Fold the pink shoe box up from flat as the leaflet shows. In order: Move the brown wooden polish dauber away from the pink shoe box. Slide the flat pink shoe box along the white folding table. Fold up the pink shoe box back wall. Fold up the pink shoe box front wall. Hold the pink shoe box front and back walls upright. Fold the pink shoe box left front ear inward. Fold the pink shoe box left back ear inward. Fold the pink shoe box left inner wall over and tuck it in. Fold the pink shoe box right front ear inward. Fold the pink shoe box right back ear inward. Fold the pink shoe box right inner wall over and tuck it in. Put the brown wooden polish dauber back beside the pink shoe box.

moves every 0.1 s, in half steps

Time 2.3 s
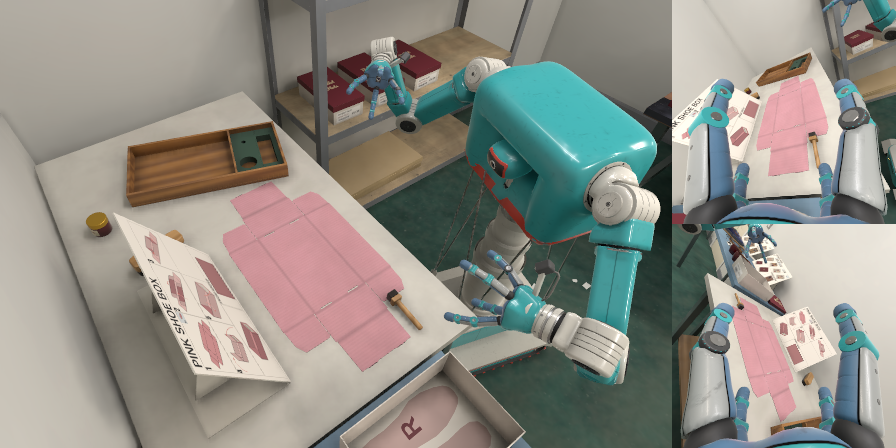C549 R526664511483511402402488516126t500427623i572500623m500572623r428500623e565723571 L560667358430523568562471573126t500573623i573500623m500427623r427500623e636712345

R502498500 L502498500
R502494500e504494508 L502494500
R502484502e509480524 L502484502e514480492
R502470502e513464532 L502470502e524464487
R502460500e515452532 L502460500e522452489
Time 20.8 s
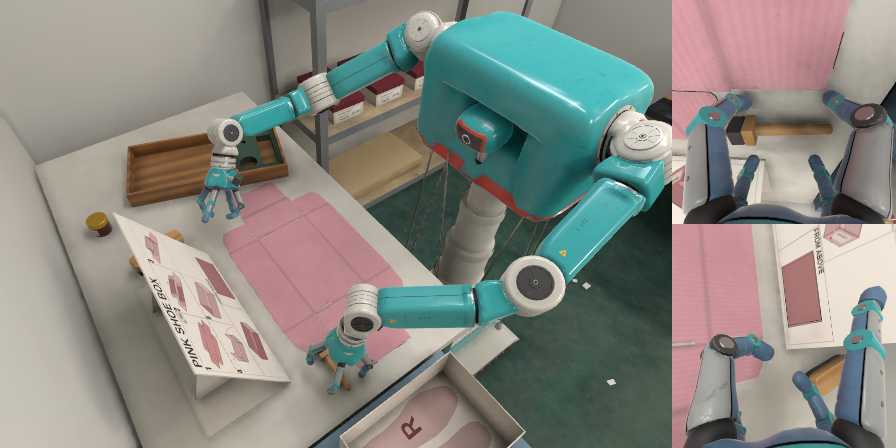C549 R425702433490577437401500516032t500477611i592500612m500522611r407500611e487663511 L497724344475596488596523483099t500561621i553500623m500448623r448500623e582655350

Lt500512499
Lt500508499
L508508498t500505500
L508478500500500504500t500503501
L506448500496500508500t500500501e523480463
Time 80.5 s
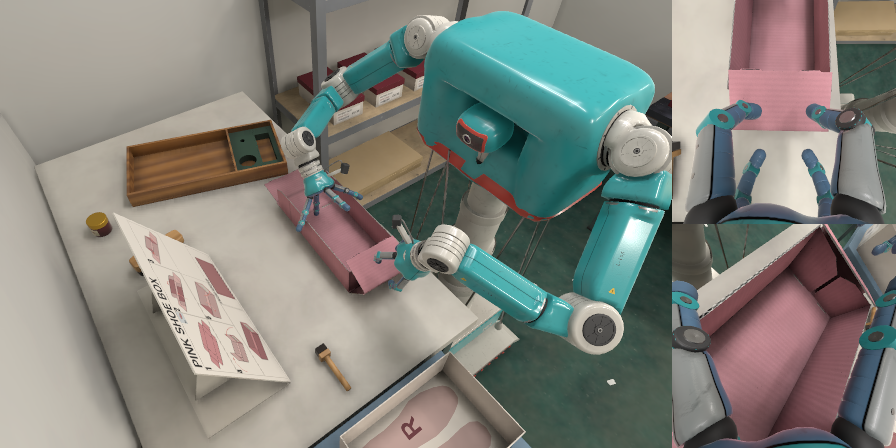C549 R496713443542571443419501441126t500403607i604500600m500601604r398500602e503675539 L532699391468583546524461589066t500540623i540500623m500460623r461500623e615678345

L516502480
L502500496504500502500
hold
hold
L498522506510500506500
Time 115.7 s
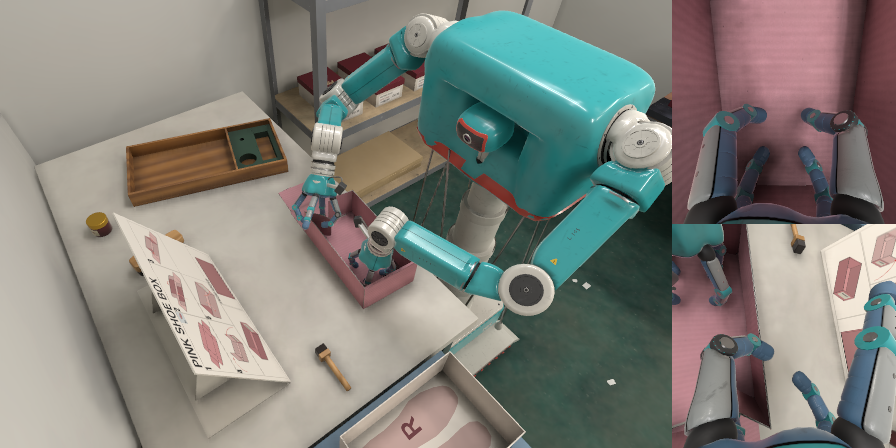C549 R485701423484576437403500524031t500477611i597500608m500522611r406500610e501679526 L519725409487597518524485596053t500534623i534500623m500467623r467500622e587672360

R487498456r497500497
R490496482 Lr487500504
R502484514 Lm500488503
R511468542500502500500r497500496
R503454558500508500500r496500496
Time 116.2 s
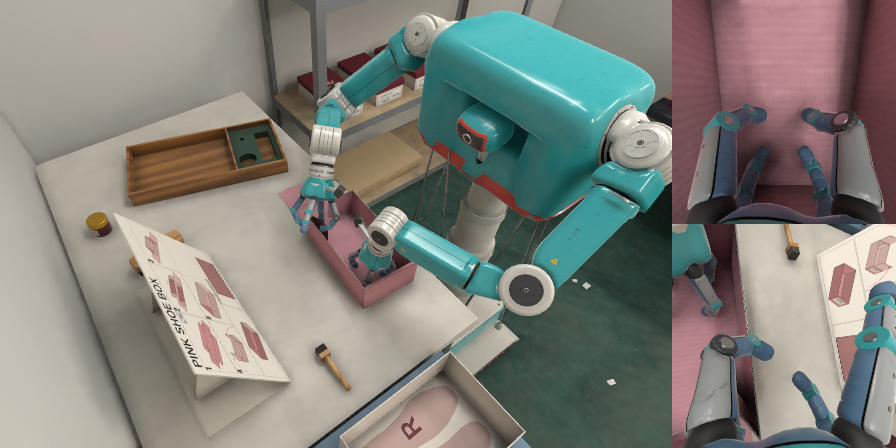C549 R484697422484576437403500525031t500477611i597500608m500522611r405500610e500678523 L519725409487597518524485596053t500534623i534500623m500467623r467500623e587672360

R491448558500512500500r497500497
R491466534500510500500e493482528 Lr486500503
Rr498500498e494490510 Lm500487502
hold
hold
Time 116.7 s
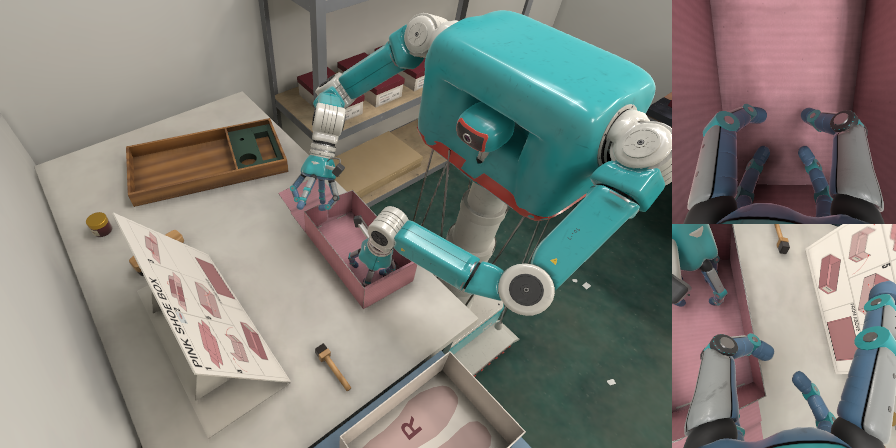C549 R483690430479576438405499531031t500477611i597500608m500522611r405500609e499675530 L519725409487597518524485596053t500534623i534500623m500467623r467500623e587672360

Rr498500498 Lr486500503
Lm500487502
Lr485500502
R498500498
Lm500486502
R498500500
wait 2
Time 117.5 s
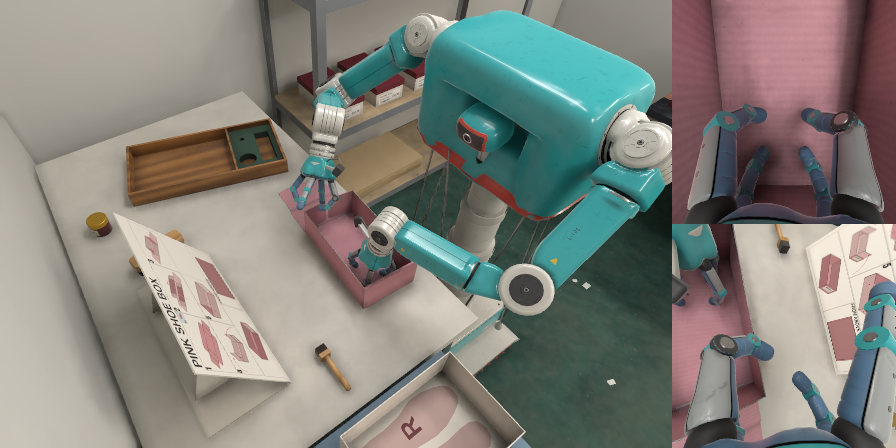C549 R483690430480576438405499531031t500477611i597500608m500522611r405500609e499675530 L519725409486597518524485596053t500534623i534500623m500467623r467500623e587672360

R491512532508508490500 Lr485500503
R484524566514516480500
R482528578515520476500
R484528576517520478500 Lm500486502
R484530578517518478500 Lr484500503
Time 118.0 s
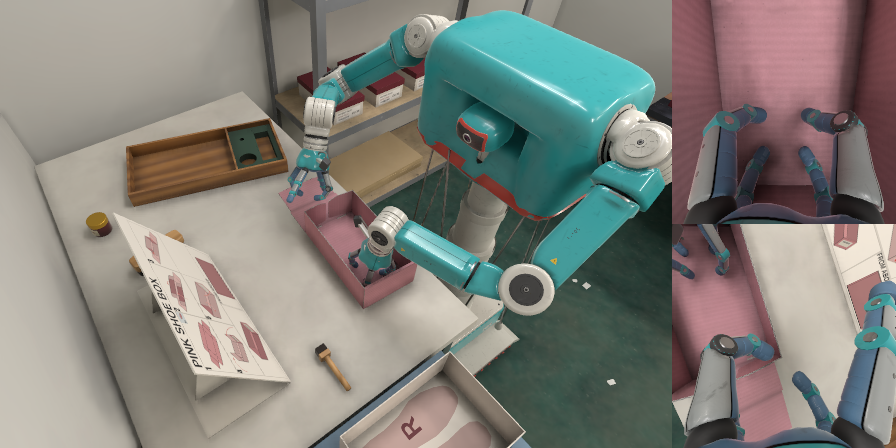C549 R480696446485585450411510544031t500477611i597500608m500522611r405500609e501673540 L519725409486597518524485596054t500534623i534500623m500467623r467500623e587672360

R482528576515518478500
R482528576515520478500 Lm500485502
R484528576517520476500 L504522498
R482530578517520476500
R482530576517518478500
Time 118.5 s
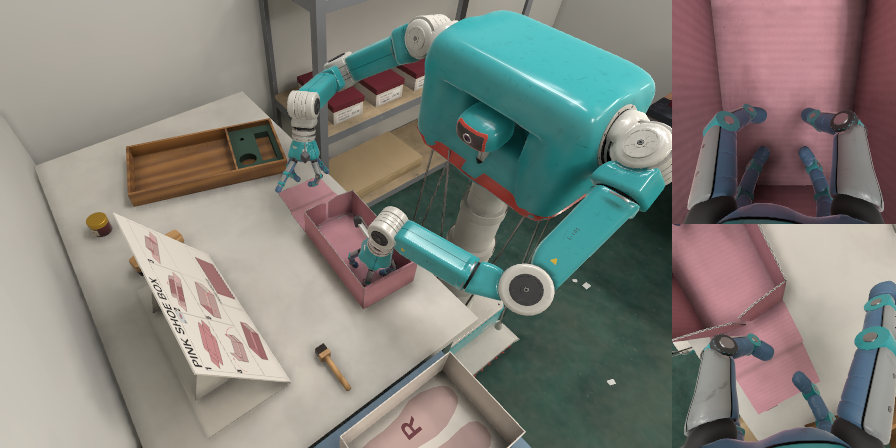C549 R476705468497594466424521562031t500477611i597500608m500522611r405500609e505669552 L519725409486597518524485596054t500534623i534500623m500466623r466500623e587672360

R484528576517518478500
R482530576515520478500
R484542572518518482500
R485554562520516488500 Lm500485501
R489572540522510497500
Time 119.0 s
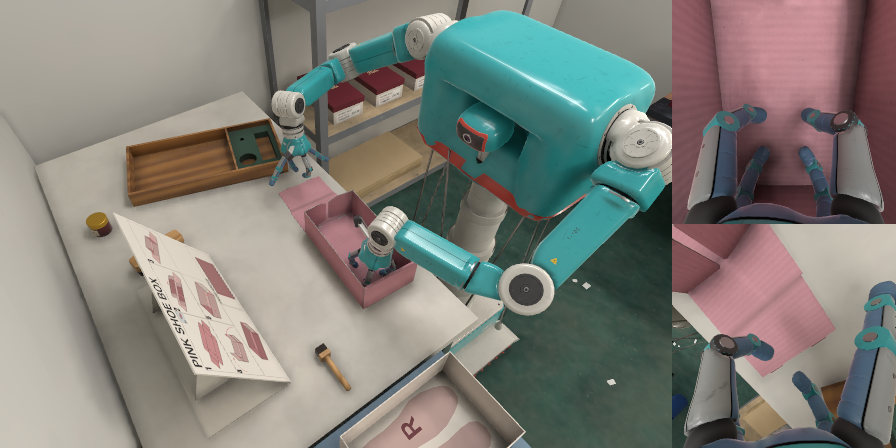C549 R472716489510598481441521578031t500477611i597500608m500522611r405500609e508666558 L519725409486597518524485596054t500534623i534500623m500466623r466500623e587672360

R494584516520504506500
R498568502512500508500 L504522498502498500500
R500542500 Lm500487502
R500520500
Rm500503503 Lm500488502
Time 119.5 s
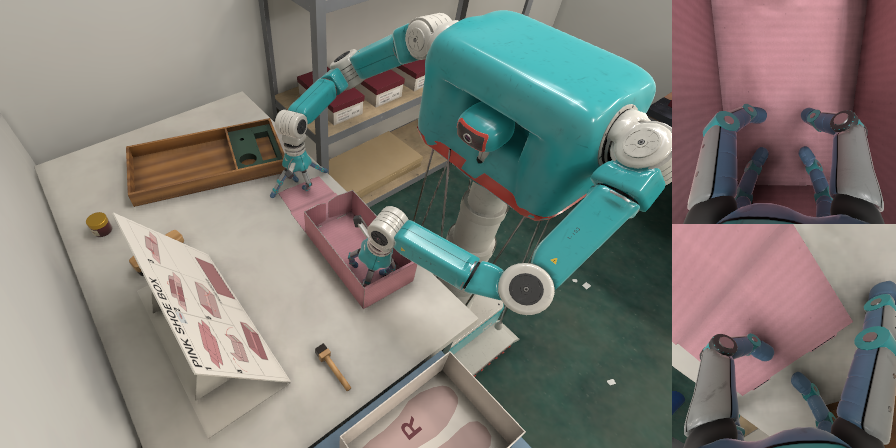C549 R471730491506599490441511580030t500477611i597500608m500520608r405500609e509670555 L519725409486597518524485596056t500534623i534500623m500464623r466500623e587672360

Rm500503504r499500499
Rm500504505 Lm500489502
R504512496m500504506
R514508480t500501501m500505506r498500498
R521502465m500505507 Lm500490502
R519498472490500490500t500500501
